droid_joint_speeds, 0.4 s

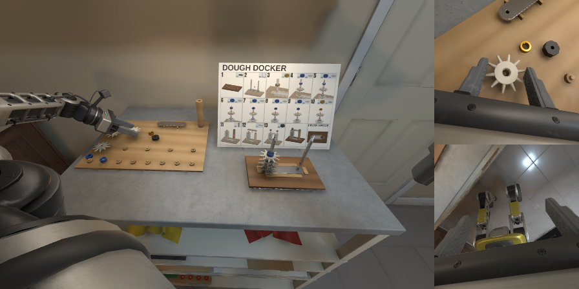R joints 108 35 -65 113 -61 115 -93, 319 -121 288, 0 0 -100, 0 -100 0, 110. L joints 68 102 -95 69 -25 50 -84, 355 637 39, 66 -25 -71, -35 -94 0, 55. Torso joints 409. Base. Head 35 40. Camera 110 49 412, 63 44 -64, 57 -82 0

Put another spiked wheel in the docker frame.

[0.00, 0.00, 0.00, 0.00, 0.00, 0.00, 0.00, 0.00, 0.01, 0.25, 0.29, 0.81, -0.58, -0.32, 0.75, 0.56, 0.001, 0.000, 0.000, 0.000, 0.00, 0.00]
